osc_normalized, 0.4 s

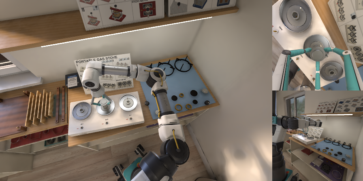R 566 -106 944, 0 -1 -100, 1 -100 1, 52, tips 0 -31 199, 28 17 199, -28 17 199. Base. Head -39 60. Camera 133 -49 1766, 38 -31 -87, -63 -77 0

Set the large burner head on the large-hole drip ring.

[0.201, 0.360, 0.009, -0.001, -0.001, 0.452, 0.58, 0.000, 0.000, 0.000, 0.000, 0.000, 0.000, 0.000, 0.000, 0.000, 0.000, 0.000, 0.000, 0.000, 0.000]
